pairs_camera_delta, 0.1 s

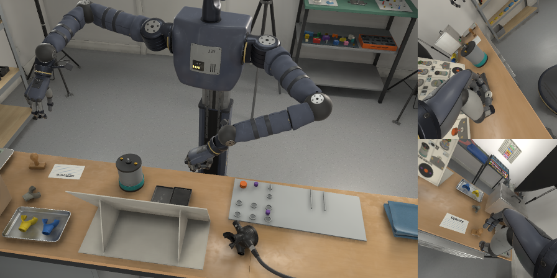R -623 -104 1419, -4 75 66, -27 63 -73, 31, tips 14 24 124, 24 70 125, 6 70 125, -10 40 66, -21 39 59. L -41 115 1409, -3 75 66, 99 9 -5, 6, tips 18 -31 107, 18 -61 108, 6 -44 67, -10 -41 59, -21 -41 54. Base. Camera 1112, 3 -75 -66

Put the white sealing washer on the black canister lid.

R: position x=+0 y=+0 z=+0 rotation rx=+0.0 ry=+0.0 rz=+0.0 grip=+1 thumb thumb_x=+0 thumb_y=+0 thumb_z=+0 index index_x=+0 index_y=+0 index_z=+0 middle middle_x=+0 middle_y=+1 middle_z=+0 little little_x=-1 little_y=+0 little_z=-1 | L: position x=-52 y=-11 z=-8 rotation rx=-0.2 ry=-0.2 rz=+0.1 grip=-6 thumb thumb_x=+0 thumb_y=-2 thumb_z=-2 index index_x=+1 index_y=+4 index_z=-2 middle middle_x=+0 middle_y=+0 middle_z=+1 ring ring_x=+0 ring_y=-1 ring_z=-1 little little_x=+0 little_y=+0 little_z=+1 | base forward=+0 left=+0 turn_left=+0.0
